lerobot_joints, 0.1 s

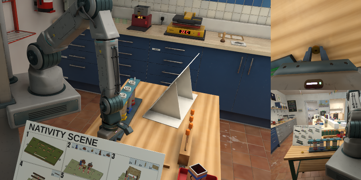R joints 69 43 -3 126 11 10 -16, 184 -369 17, 1 0 -100, -92 -39 0, 27. Torso joints 576. Base. Camera -243 -1072 714, 54 71 -45, 82 -57 8
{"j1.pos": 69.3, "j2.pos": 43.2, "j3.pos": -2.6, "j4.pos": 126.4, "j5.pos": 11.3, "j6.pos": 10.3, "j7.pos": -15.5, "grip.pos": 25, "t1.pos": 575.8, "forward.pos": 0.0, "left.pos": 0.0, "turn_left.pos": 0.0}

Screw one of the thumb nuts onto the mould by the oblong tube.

{"j1.pos": 69.2, "j2.pos": 42.3, "j3.pos": -2.8, "j4.pos": 126.7, "j5.pos": 11.3, "j6.pos": 10.9, "j7.pos": -15.4, "grip.pos": 15, "t1.pos": 576.0, "forward.pos": 0.0, "left.pos": 0.0, "turn_left.pos": 0.0}
